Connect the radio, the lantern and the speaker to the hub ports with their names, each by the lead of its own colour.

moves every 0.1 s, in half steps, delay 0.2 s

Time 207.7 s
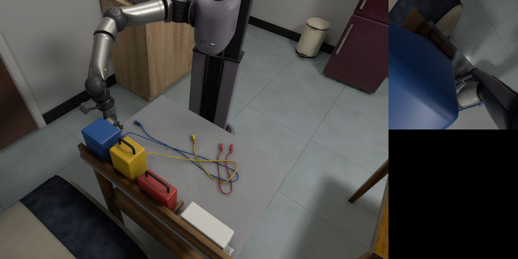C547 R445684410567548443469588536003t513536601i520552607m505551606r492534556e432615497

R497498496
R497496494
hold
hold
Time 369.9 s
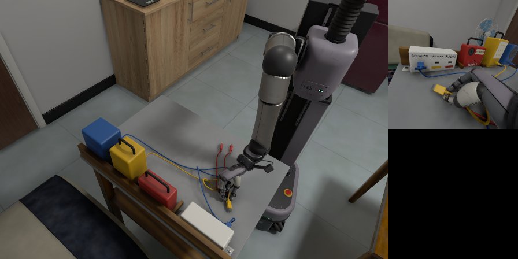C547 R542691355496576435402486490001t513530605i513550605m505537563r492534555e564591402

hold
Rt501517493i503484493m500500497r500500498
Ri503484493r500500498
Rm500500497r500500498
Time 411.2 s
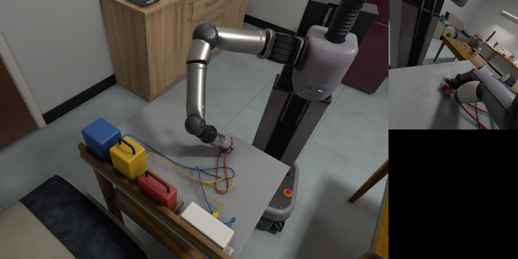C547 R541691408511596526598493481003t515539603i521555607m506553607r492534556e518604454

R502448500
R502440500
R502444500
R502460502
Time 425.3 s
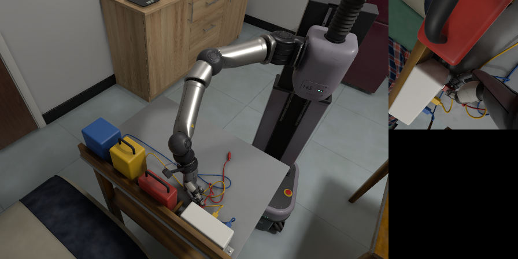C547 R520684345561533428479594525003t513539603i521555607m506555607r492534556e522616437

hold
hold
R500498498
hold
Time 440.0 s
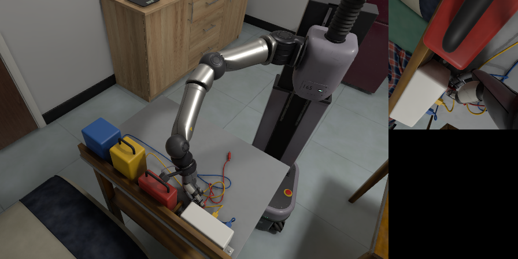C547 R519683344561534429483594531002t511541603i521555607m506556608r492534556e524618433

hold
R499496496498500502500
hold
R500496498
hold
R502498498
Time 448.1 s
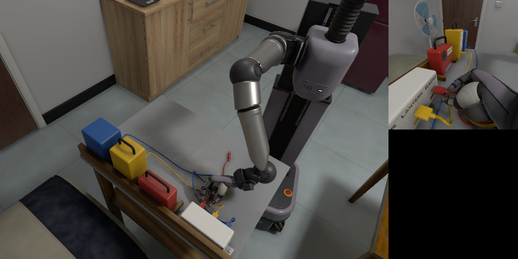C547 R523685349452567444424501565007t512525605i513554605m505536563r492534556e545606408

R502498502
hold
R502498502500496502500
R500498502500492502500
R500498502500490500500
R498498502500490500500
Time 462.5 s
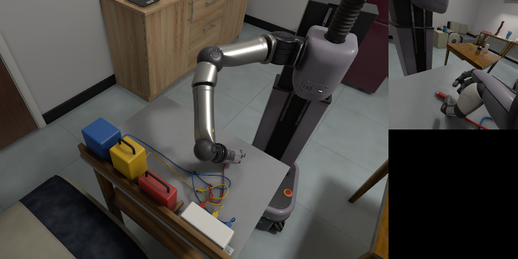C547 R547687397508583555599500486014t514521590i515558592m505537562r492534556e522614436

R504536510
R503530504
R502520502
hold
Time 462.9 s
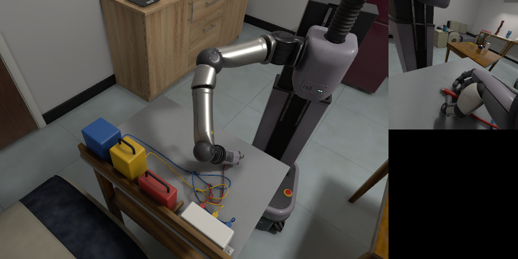C547 R547693399508583555599500486014t514521590i515558592m505537562r492534556e522616436

hold
hold
Rt500505500i500495500
hold
Ri500495500
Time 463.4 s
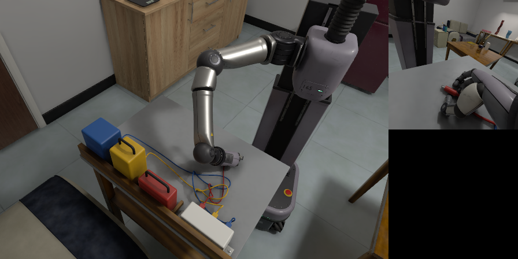C547 R547695399508583555599500486014t514521590i515558592m505537562r492534556e522617436

Rt500502500i500495500
Ri501495500
Rt500502500i501495500
Rt500503500i501495500
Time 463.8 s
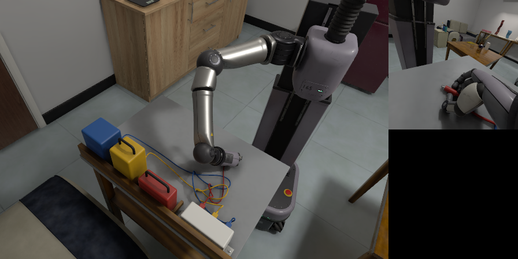C547 R547695399508583555599500486006t515525590i515552592m505537562r492534556e522617436

Rt500503500i500495500
Rt500499499i500499499
Rt500502498i500497497m500500499r500500499
R502500500t500504498i501496497m500500497r500500497
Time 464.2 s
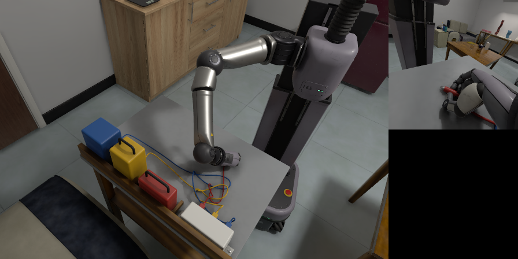C547 R547695399508583555599500486002t515527591i516547592m505537562r492534556e522617436

Rt500503499i500498499
Rm500500497r500500498
Rm500500497r500500498
hold
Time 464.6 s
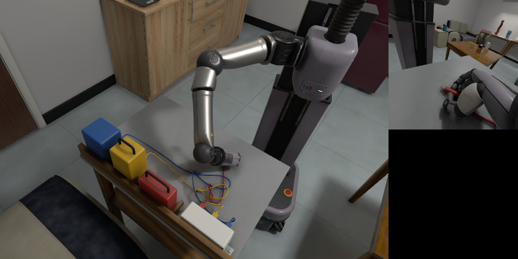C547 R547695399508583555599500486002t515527590i516547591m505537560r492534553e522617436

Rr500501498
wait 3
R502498500
R502494500
R502488500
R502478500
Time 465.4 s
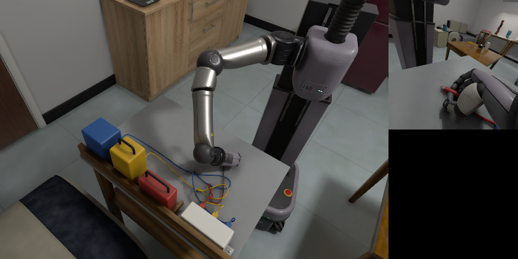C547 R547695399508583555599500486002t515527590i516547591m505537557r492535550e522617436

R502470502
R502460502
R502452502
R502448500
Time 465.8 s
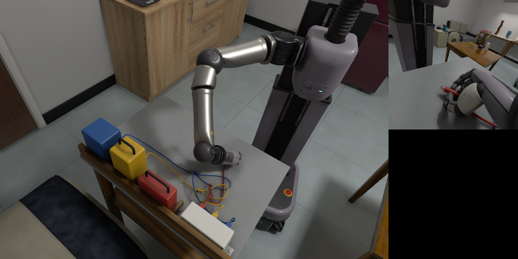C547 R547692399508583555599500486002t515527590i516547591m505537557r492535550e522616436

R500452500
R502468500
hold
R502494502
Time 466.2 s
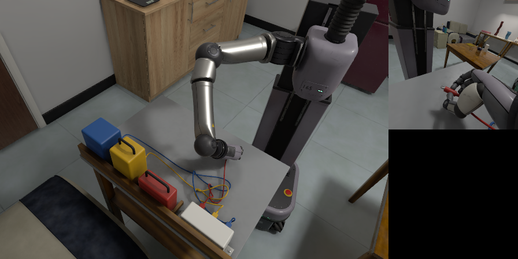C547 R547684399508583555599500486002t514527590i516547591m505537557r492535550e521612439

hold
hold
hold
Rt501504498i501496498
Rt501507497i501493497m500500499r500500499
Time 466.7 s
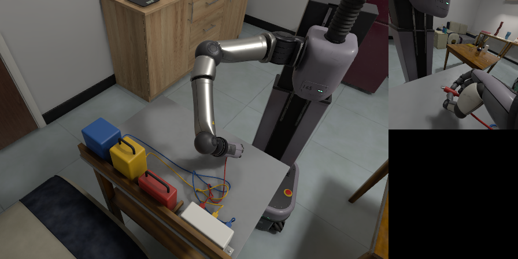C547 R547682399508583555599500486002t514527590i516547591m505537557r492535550e520611440

Rt501508496i502492496m500500498r500501498
Rt501509496m500500498
Ri501492496m500500498r500501498
Rm500501498
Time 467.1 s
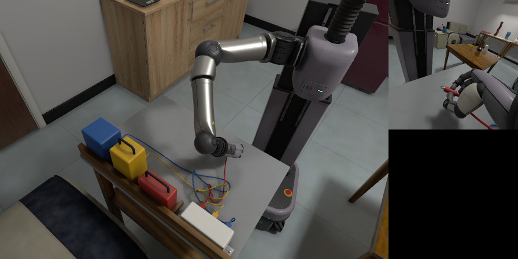C547 R547682399508583555599500486001t515528590i517546591m505537556r492536549e520611440

hold
hold
R490500502492486503500e499502504
R478498504483470509500
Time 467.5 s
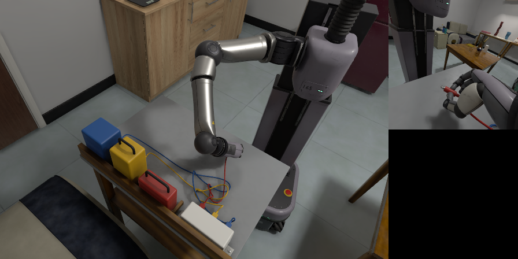C547 R547682399508583555599500486001t515528590i516546591m505538553r492536548e521611440

R462494505474452513500
R452490506470440515500
R446482503471432517500
R443480500473428517500t502510496m500500499r500500499
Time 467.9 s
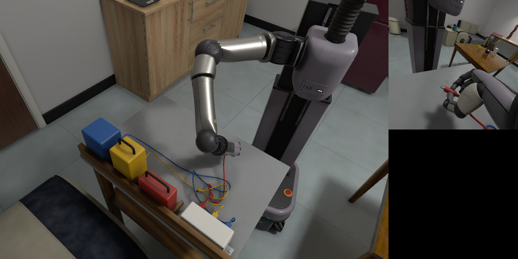C547 R543682399495588547600504503001t515528590i516546591m505538553r492536548e520611440

R442480496474426517500t502512494i502490494
R442484492478424516500t502514493i503488492
R441488488482424515500t502515492i503486491
R442492484486422515500t502517491i503485490
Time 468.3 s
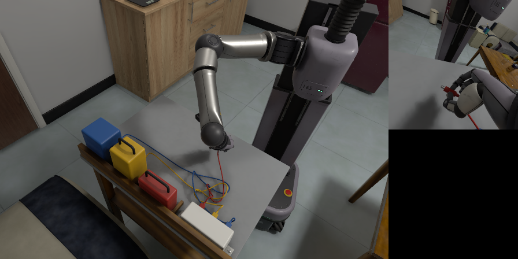C547 R532680399471593524589517542001t515528590i516546591m506538553r492536547e520607442

R444496479488422514500t502519489i504483488
R445498477492422514500
R449498474496422513500
R450498472498420514500
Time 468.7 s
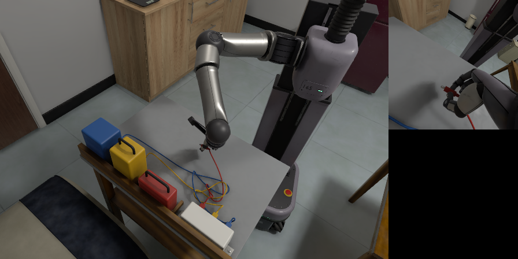C547 R521679395458591500560528575001t515528590i516546592m506538552r492536547e521604442

R454500469503420516500
R456500467505422517500e503496493
R460504466509422517500e504498489
R461508464513424518500e504504487
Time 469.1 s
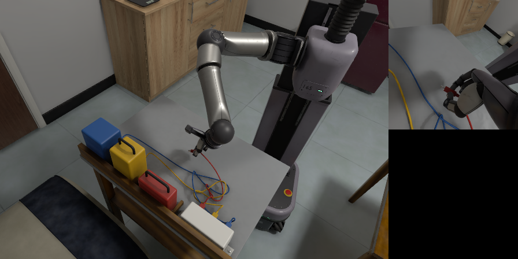C547 R513679389456587479518531593001t515529590i516546592m506538552r492536547e521602441

R465514463516424520500e507504481
R469520463518426521500
R473524460522426521500
R475524460524430522500
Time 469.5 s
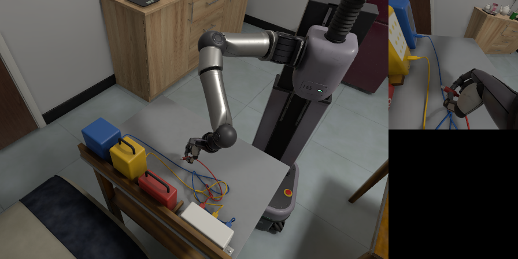C547 R506681383459585467473523593001t515529590i516546592m506538552r492536547e522602439

R477522459522438521500
R477518459518450519500
R477516459512466512500
R475512462507482507500t503517490i504485489
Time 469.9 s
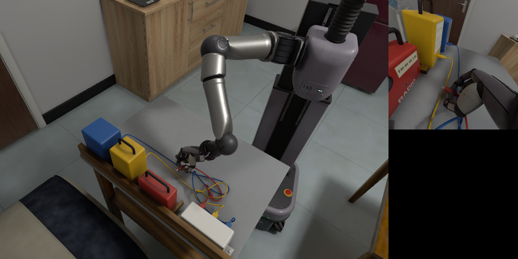C547 R501685376463585463437506577001t515529590i516546592m506538552r492536547e524603433

R478508467503492504500t502515491i503486490
R481504473t501510495i502490494
R486502480t501508496i502492496
R491500485i501492495
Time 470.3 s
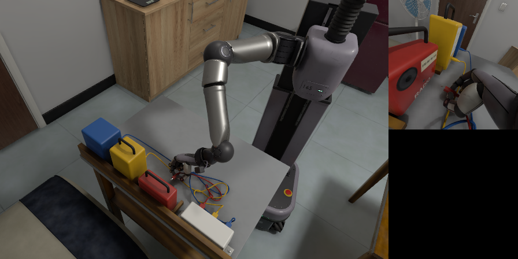C547 R497687370464586463428500569001t515528590i516546592m506538552r492536547e526605429

R494498491
R499498496
hold
hold
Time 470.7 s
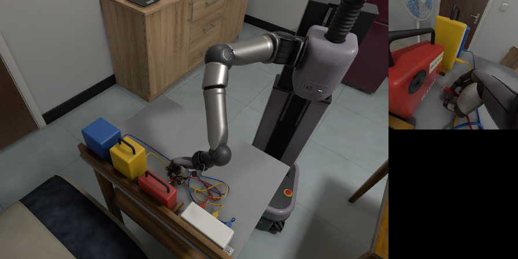C547 R495688367464585462428500569001t515528590i516546592m506538552r492536547e528606426

R498498498490496490500
R495498495482494479500
R490496492472490468500
R490496492469488465500
R490496490469488465500
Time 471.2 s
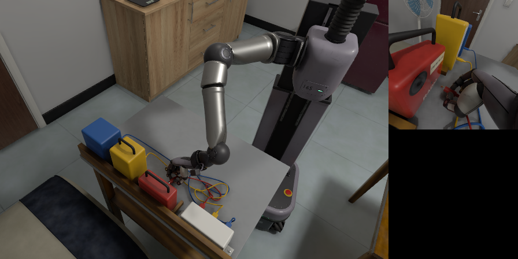C547 R495688366469585458427506568001t515528590i516546592m506538552r492536547e526606429

R492498489474490468500
R494498491480494477500
R495498493487496484500
R497498494492498491500
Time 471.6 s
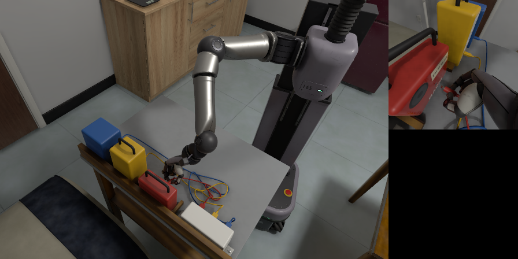C547 R494688364489581443427532560001t515528590i516546592m506538552r492536547e522606438

R497498494495500493500
R497498496497500496500
hold
hold
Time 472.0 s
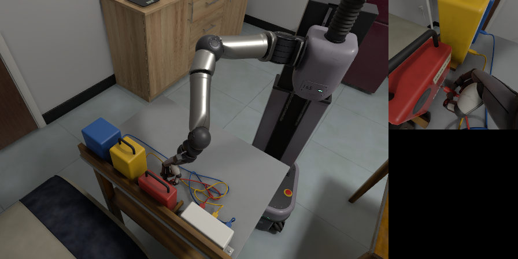C547 R493688362496578438429541557001t515528590i516546592m506538552r492536547e521607441

hold
R502498502502500500500
R500500500504500497500
hold
hold
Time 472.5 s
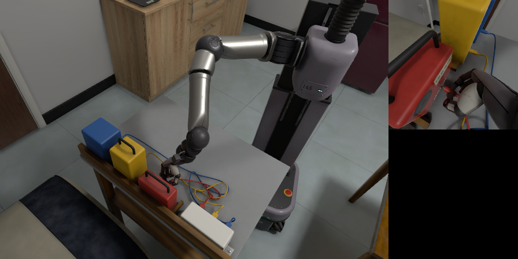C547 R493688362497578437429542556001t515528590i516546592m506538552r492536547e520607441

R500498498
hold
R500498498
hold
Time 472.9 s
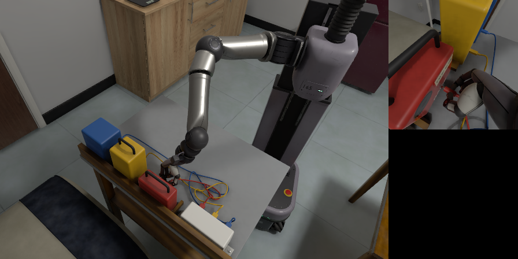C547 R492688362498579439430542557001t515528590i516546592m506538552r492536547e521607440

hold
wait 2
R500498498502500500500
R499498496
R499498496504500497500
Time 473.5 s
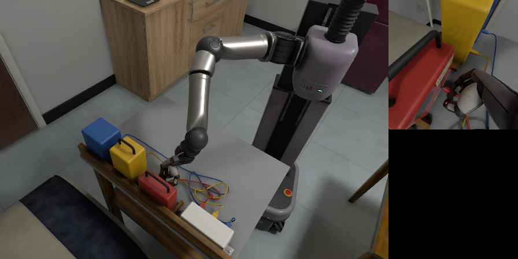C547 R492688362498579439430542557001t514528590i516546592m506538552r492536547e521607440

R497498494
R497498494t502510495i502491495
R497498494t502512494i502490494
Rt503514493i503488493
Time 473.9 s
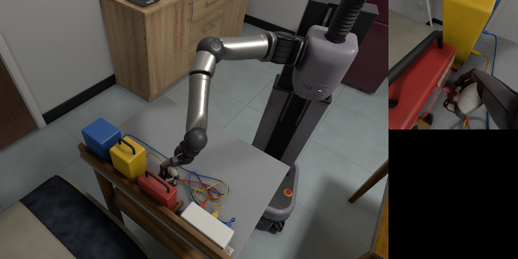C547 R492688361498580440430542558001t514528590i516546592m506538552r492536547e521607439

Rt503515491i503487491
Rt504517490i504485490
Rt504519489i504484488
hold
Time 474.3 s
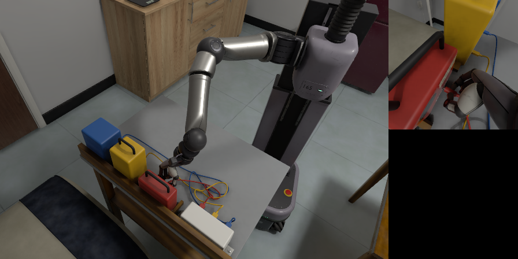C547 R491688361499580440430542558001t514528590i516546592m506538552r492536547e521608438

hold
R497498494503500504500
R497498492505502505500
R496498490
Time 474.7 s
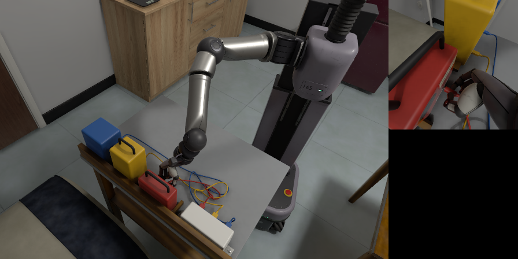C547 R491688361499580440430542558001t514528590i516546592m506538552r492536547e521608438

R496498490500504502500
R494498491495504497500
R492498489493504493500
hold
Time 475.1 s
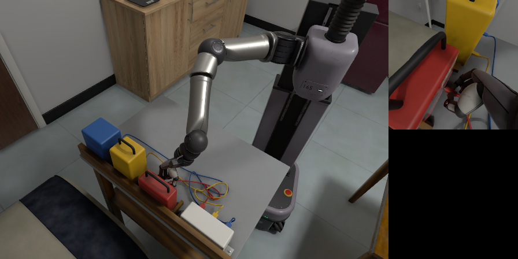C547 R491688361496581442430540559001t513529590i516546592m506538552r492536547e522608436

hold
hold
hold
R497498494
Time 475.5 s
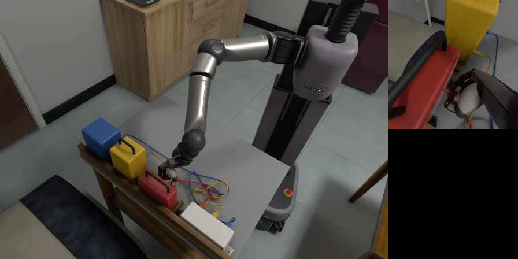C547 R491688360498579439432543559001t513529590i516546592m506538552r492536547e522608437

hold
R497498492500502500500
R496500490
hold
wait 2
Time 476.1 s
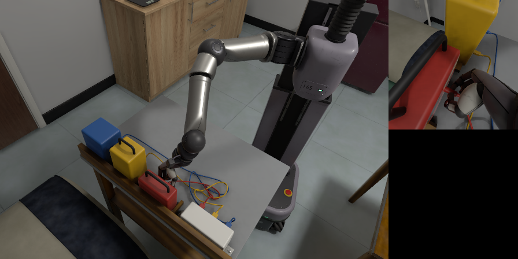C547 R491688360498580439432543560001t513529590i516546592m506538552r492536547e522608436

R497500494
R500500498500496500500
R500500500
R502500502500494500500
R503498504
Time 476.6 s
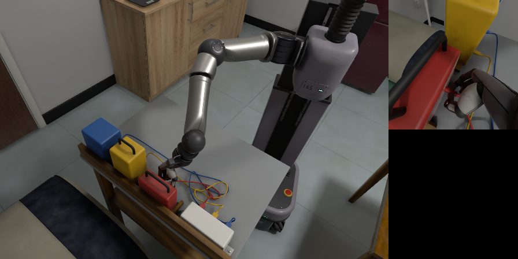C547 R491688360498579439432543559001t513529590i516546592m506538552r492536547e522608436

R503498504500496500500
Rt505517490i504485490
Rt504513493i502489494
R502498502t503509495i501493496
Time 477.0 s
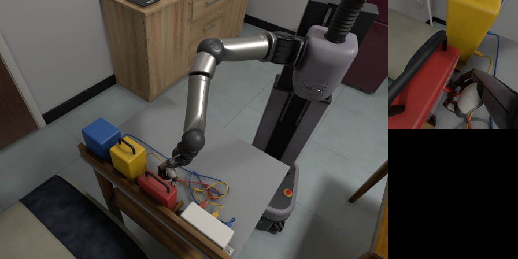C547 R491688360500579439431543557001t514528590i516546592m506538552r492536547e522608438

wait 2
R502498502
hold
R503498504
hold
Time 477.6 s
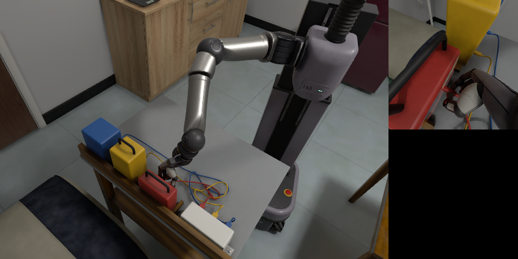C547 R491688360500579439430543557001t515528590i516546592m506538552r492536547e521608438

hold
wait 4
R503498504
hold
hold
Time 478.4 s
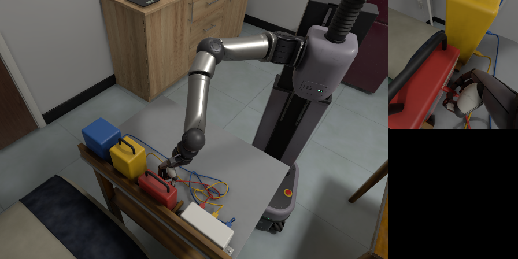C547 R491688360500579439430544557001t516528590i516546592m506538552r492536547e521608438

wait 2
Rt501505498i501496498
Rt500499500i500499500
Rt500498500i500501500
Rt500498500i499503500
Rt500497500i499504500
Rt500493501i499510500m500499502r500499502
Rt499495500m500499505r500498505
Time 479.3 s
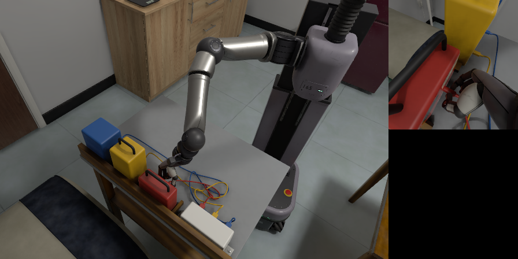C547 R491688361500579439431544557004t516525591i515547592m506538552r492536547e521608439

Rt499499500r500498505
Rm500500505r500499505
Rm500500505r500500504
Rm500500504r500500503
